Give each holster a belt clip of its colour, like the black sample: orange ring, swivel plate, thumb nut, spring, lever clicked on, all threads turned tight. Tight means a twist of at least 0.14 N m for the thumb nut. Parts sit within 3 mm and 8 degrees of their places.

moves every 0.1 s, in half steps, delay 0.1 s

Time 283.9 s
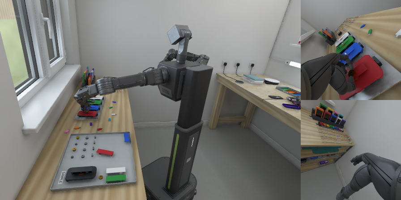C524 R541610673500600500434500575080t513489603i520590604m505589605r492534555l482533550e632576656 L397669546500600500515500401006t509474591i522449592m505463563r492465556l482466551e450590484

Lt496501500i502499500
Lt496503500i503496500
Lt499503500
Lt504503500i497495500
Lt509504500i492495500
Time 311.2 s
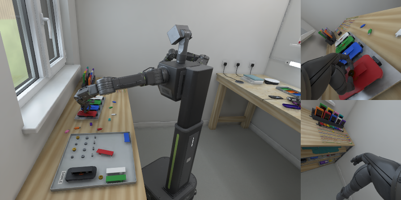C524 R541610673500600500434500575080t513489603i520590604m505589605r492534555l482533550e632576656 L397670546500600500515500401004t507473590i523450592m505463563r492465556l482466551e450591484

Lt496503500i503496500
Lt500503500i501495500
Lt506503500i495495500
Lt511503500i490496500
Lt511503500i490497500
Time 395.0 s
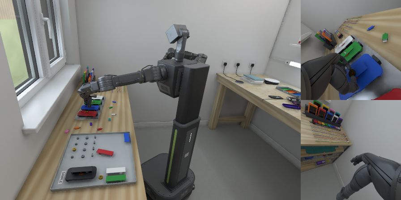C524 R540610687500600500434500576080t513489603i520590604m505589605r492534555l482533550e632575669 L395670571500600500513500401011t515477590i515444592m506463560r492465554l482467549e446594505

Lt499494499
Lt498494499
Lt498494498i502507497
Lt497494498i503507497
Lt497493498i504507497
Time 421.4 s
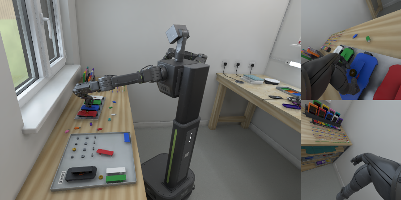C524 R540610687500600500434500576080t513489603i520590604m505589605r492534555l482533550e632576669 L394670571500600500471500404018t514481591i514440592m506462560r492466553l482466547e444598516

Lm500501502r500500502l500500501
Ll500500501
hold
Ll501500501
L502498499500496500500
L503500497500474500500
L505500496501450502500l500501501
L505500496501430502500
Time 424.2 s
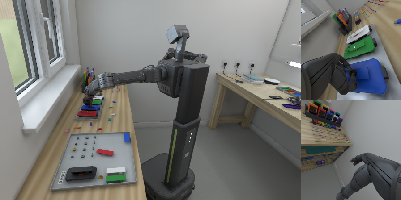C524 R541610687500600500434500576080t513489603i520590604m505589605r492534555l482533550e631576669 L395670571500600500559500419007t515475591i515449593m506463555r492466550l482467545e447589500

L502502499499516498500m500499498r500499498l500499499
L500502500499526498500
L500502500500532500500
L500502500500534500500
L503502500501536502500r500499499l500499499
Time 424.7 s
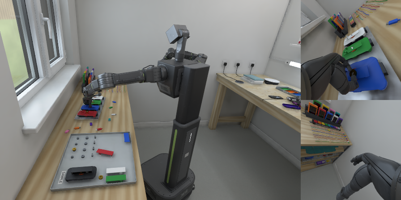C524 R541610687500600500434500576080t513489603i520590604m505589605r492534555l482533550e631576669 L395670571500600499547499412007t517475591i515449593m506462553r492465548l482466544e447590501

L503502500501536502500
L503502500502538499500
L503502500502534499500
L504502499500526500500
L504502499500520500500
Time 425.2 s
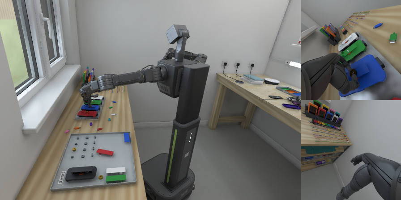C524 R540610687500600500434500576080t513489603i520590604m505589605r492534555l482533550e631576669 L394670571500600500525500403007t519475591i515448593m506462553r492465547l482465543e446592503

L504502499500516500500
L504502499500514500500t498477485i506524480r499499499
L506502498500514500500
L506502498500514500500
L506502498500514500500
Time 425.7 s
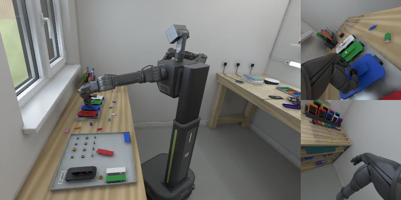C524 R540610687500600500434500576080t513489603i520590604m505589605r492534555l482533550e632576669 L394670571500600500515500401007t519475591i515448593m506462553r491464547l482465543e446593505

L502498499500498500500
hold
Lt496477485
hold
hold
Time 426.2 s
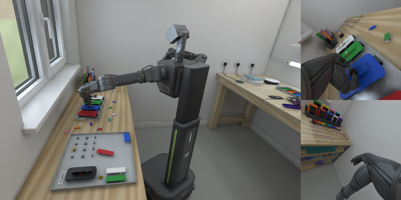C524 R541610687500600500435500576080t513489603i520590604m505589605r492534555l482533550e632576669 L394670571500600500516500401007t519475591i515448593m506462553r491464547l482465543e446594505

hold
Lt498486493i504516490
Lt500499499i501502499
Lt500501500i500499500
Lt500502500i500498500
Lt500503500i500498500
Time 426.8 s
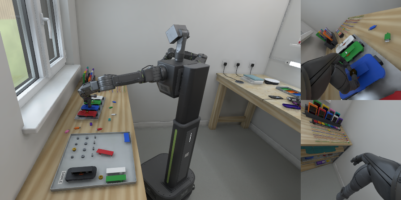C524 R540610687500600500434500576080t513489603i520590604m505589605r492534555l482533550e632576669 L394670571500600500516500401008t519475591i515448593m506462553r491464547l482465543e446594505

Lt500503500i500498500
Lt498507501i499492499m500501503r500500501l500501502
Lt497504500i499492498m500500505r500502505l500502504
Lt496502499i499496498m500500505r500501504l500501503
Li500500499m500500505r501502504
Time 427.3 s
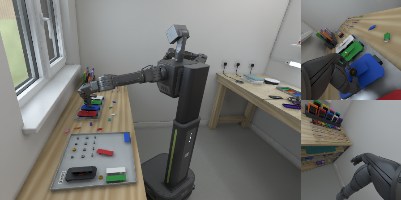C524 R540610687500600500434500576080t513489603i520590604m505589605r492534555l482533550e631576669 L394670571500600500515500401018t517482592i514440592m506463556r491465549l482466545e446594505

Lm500501504r501502503l501500501
Lt499499500i500501500m500501503r500501503l501500501
Ll500500501
Ll500500501
Lr500500501l500500501
Ll500500501
Lr500499501l500500501
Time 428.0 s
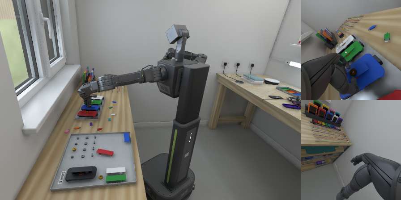C524 R540610687500600500434500576080t513489603i520590604m505589605r492534555l482533550e631576669 L394670571500600500515500401016t514481590i514440591m506464562r492467555l482467548e446594505

L503488500l500500501
L503476500t500501500
L502460499l501500501
L502450499
L502444499
L503444500
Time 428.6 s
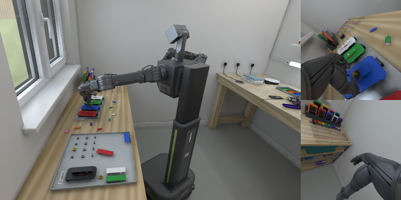C524 R540610687500600500434500576080t513489603i520590604m505589605r492534555l482533550e631576669 L394665571500600500515500401017t514481590i514440591m506464562r492466555l482467550e446592503

L503456500
hold
hold
hold
hold
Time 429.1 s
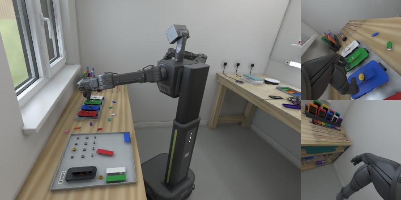C524 R540610687500600500434500576080t513489603i520590604m505589605r492534555l482533550e631576669 L394657571500600500515500401017t514481590i514440591m506464562r492466555l482467550e447589501

hold
L504498502
L507498505501502502500
L511498509503506500500
L515498514503510500500e498516507
L517498517502512499500e503522503
L520498517503512497500e504528502
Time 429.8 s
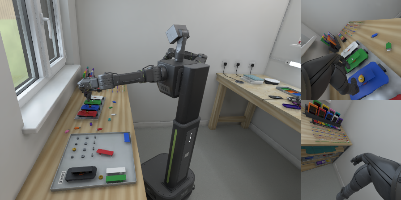C524 R540610687500600500434500576080t513489603i520590604m505589605r492534555l482533550e631576669 L395657573500600501513501401017t514481590i514440591m506464562r492466555l482467550e447590501

L520498514503512497500e506532500
L521498509503514497500e509536498
L520500502504512499500e510544497
L517500489504510499500e515544490
L510500475504508499500e520542483
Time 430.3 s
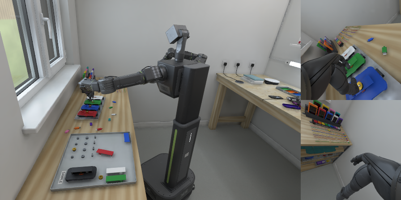C524 R540610687500600500434500576080t513489603i520590604m505589605r492534555l482533550e631576669 L399657575502600503504503400017t514481590i514440591m506464562r492466555l482467550e448596501

L506498461e522540479
L501498449e525542476
L496498437500498500500e529540473
L493496427498496501500e529534470
L493496421496494501500e529526470
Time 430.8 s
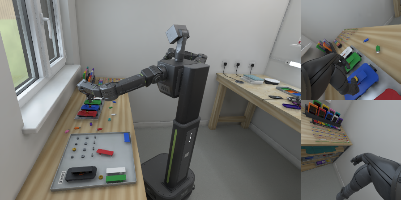C524 R540610687500600500434500576080t513489603i520590604m505589605r492534555l482533550e631576669 L400657568502600505500505400017t514481590i514440591m506464562r492466555l482467550e453604496

L492494420494494502500e529522470
L493494424494494502500e526514472
L494492431494494502500e523510475
L495492441494494502500e519506479
L498494457
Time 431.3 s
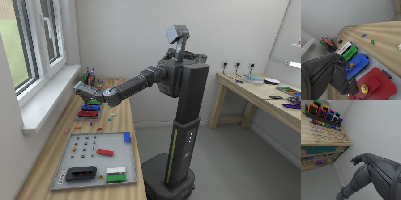C524 R540610687500600500434500576080t513489603i520590604m505589605r492534555l482533550e631575669 L398657552501600502504502400017t514481590i514440591m506464562r492466555l482467550e459608490

L499496474
L501496489498498501500
hold
hold
hold
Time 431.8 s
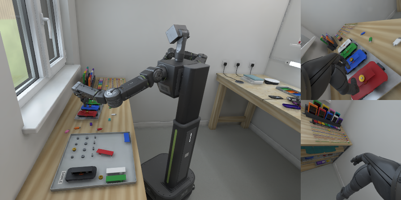C524 R540610687500600500434500576080t513489603i520590604m505589605r492534555l482533550e631576669 L397656547500600500507500400017t514481590i514440591m506464562r492466555l482467550e460609487

L503508500
L503516500500502500500
L503528500
L503534500
L503532497
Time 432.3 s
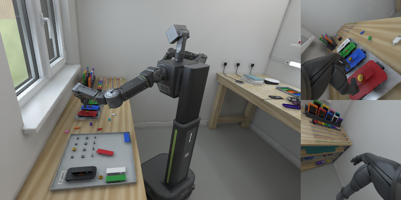C524 R540610687500600500434500576080t513489603i520590604m505589605r492534555l482533550e631576669 L397659547500600500506500400017t514481590i514440591m506464562r492466555l482467550e460610488

L503526497
L502514499
hold
hold
hold
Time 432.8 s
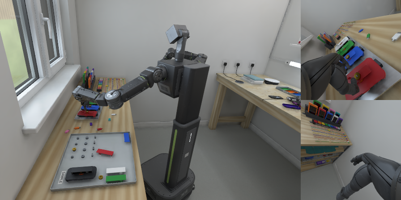C524 R540610687500600500434500576080t513489603i520590604m505589605r492534555l482533550e631576669 L397664547500600500506500400017t514481590i514440591m506464562r492466555l482467550e461612489

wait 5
L503524497
L505546496501494502500t500499500
L505546496501472502500
L503528497500444500500
L503508497500424500500
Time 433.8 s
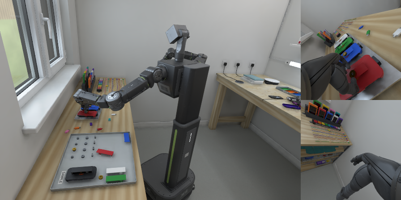C524 R540610687500600500434500576080t513489603i520590604m505589605r492534555l482533550e631576669 L397670546500600500514500401016t514481590i514440591m506464562r492466555l482467550e462615490

L503498497501420502500t500498500i500502500
L503496500501442502500t501496500i501505500
L501496502501468502500
L501498502t500497500i500505500
Lt500498500i500504500
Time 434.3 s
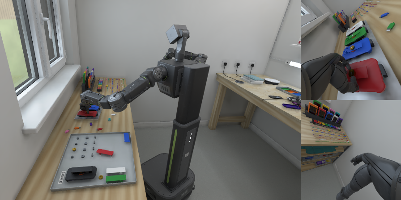C524 R541610687500600500434500576080t513489603i520590604m505589605r492534555l482533550e631576669 L397670546500600500553500415010t515477591i515444591m506464562r492466555l482467550e467613483

Lt500498500i500504501
Lt500498499i501504499
Lt501489494i503512493m500500498r500500498l500500499
Lt502482490i504518488m500500497l500500498
Li503517489r500500497
Lt502480490i503520488m500500497l500500498
Lt503479489i504520487r500500498l500500498
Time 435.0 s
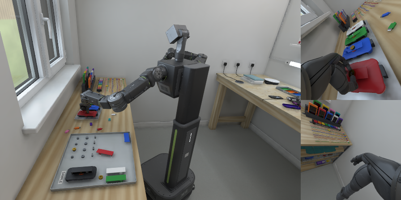C524 R540610687500600500434500576080t513489603i520590604m505589605r492534555l482533550e631576669 L397670546500600500553500415007t514475590i515447592m506464559r492466553l482467548e467613482

Lt503479488i505521486m500500497r500500498
Lt503478487r500500498l501499498
hold
Lt503477486i505522484m500499498r500500498l500499498
hold
L502500499500506500500
L500502497500516500500i505523483m500499498r500499498l500499499
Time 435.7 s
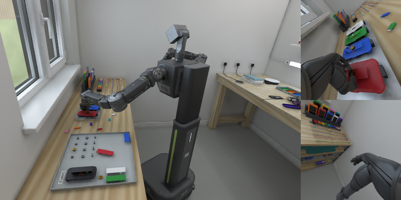C524 R541610687500600500434500576080t513489603i520590604m505589605r492534555l482533550e631576669 L397670546500600500553500415008t514475591i515447592m506463554r492466549l482465544e467613482

L500502497500526500500
L502502499500532500500
L502502499500534500500
L502502499502536499500r500499499
L502502499502536499500
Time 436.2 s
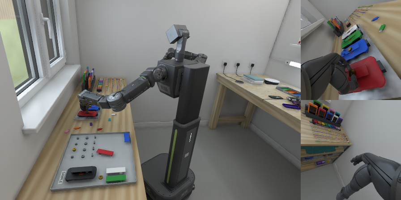C524 R540610687500600500434500576080t513489603i520590604m505589605r492534555l482533550e631576669 L397670546500600500537500407008t517475591i515447592m506462552r492465547l482465543e465613484

L504502499500538500500
L504502499500538500500
L504502499500538500500
L504502499500532500500
L506502500500526500500
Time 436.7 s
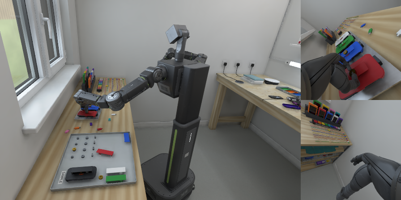C524 R540610687500600500434500576080t513489603i520590604m505589605r492534555l482533550e631576669 L397670546500600500513500401007t520474590i515447592m506462552r492464547l482465543e462615489

L507502499500518500500
L506502498500516500500
L506502498500514500500
L504502499500514500500
L506502500500516500500t495479486i505523482e489496512
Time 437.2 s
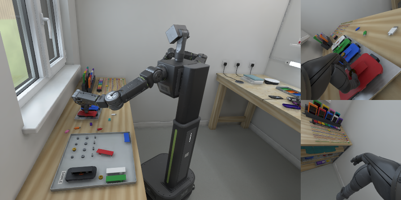C524 R540610687500600500435500576080t513489603i520590604m505589605r492534555l482533550e631576669 L397670546500600500501500400007t520474590i515447592m506462552r492464547l482465543e460616492

L506502500500524500500e485490516
L504502499500530500500e480484520
L504502499500536500500
L504502499500532500500e478486524
L504502499500526500500
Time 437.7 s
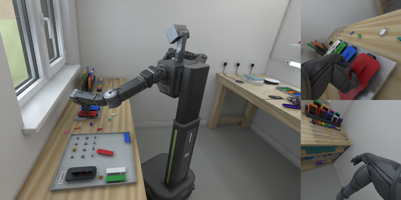C524 R541610687500600500435500576080t513489603i520590604m505589605r492534555l482533550e631576669 L397670547500600500483500401006t520474590i515447592m506462552r492464547l482465543e457614495

L503502497500520500500
L503502497500516500500
L502498499500498500500
Lt494479486i505524481
hold
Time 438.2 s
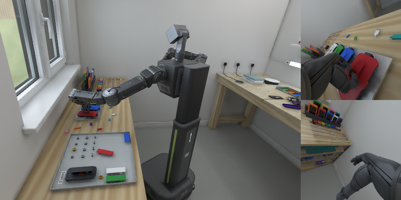C524 R541610687500600500434500576080t513489603i520590604m505589605r492534555l482533550e631576669 L397670547501600500475500403006t520474591i515447592m506462552r492464547l482465543e455612498

hold
hold
Lt496484491i504518488
Lt498495498i501506497
Lt500501500i500499500
Lt500502500
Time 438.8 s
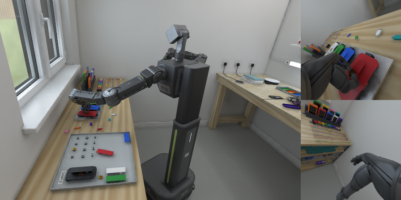C524 R541610687500600500434500576080t513489603i520590604m505589605r492534555l482533550e631576669 L397670547501600500477500403007t519474591i515447592m506462552r492464547l482465543e456612497

Lt500503500i500497500
Lt500503500i500497500
Lt499506500i499493500m500501502r500500501l500500501
Lt497505500i499495500m500501506r500501503l500501503
Lt496503500i500498500m500502506r500502504l501502505
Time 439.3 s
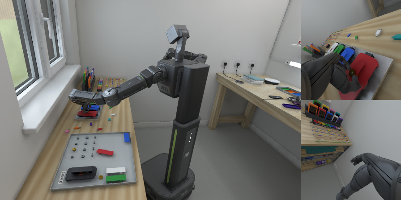C524 R540610687500600500434500576080t513489603i520590604m505589605r492534555l482533550e631576669 L397670547501600500476500403015t519479591i514441592m506463554r492464547l482465544e455612497

Lt496501500m500501506r500500504l500501503
Lm500500504r500501502
Lr500500502l500500501
Lm500499502
Lr500500502l500500501
Ll500500501
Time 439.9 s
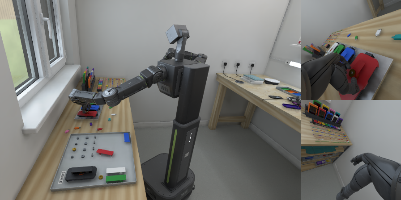C524 R540610687500600500434500576080t513489603i520590604m505589605r492534555l482533550e631576669 L397670547501600500476500403016t514481591i514440592m506463562r492466553l482466548e455612497

Lr500500502
Ll501501502
L503500497500480500500
L503500497500452503500e518474450
L505500496500426503500
L506498498500412503500
L506498498501408502500
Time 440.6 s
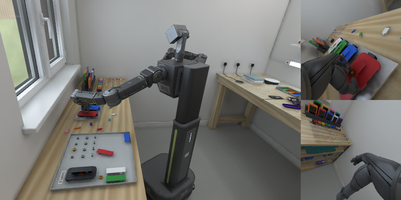C524 R540610687500600500434500576080t513489603i520590604m505589605r492534555l482533550e631576669 L397670546500600499497499400017t514481591i514440592m506463562r492466555l482467550e458609491

L504498499501406502500t500499500i500501500
L504498505503426500500t500495500i500505500
Li500505500
L505498506504482499500i500506500
L503498500503494500500t500498500i501506500
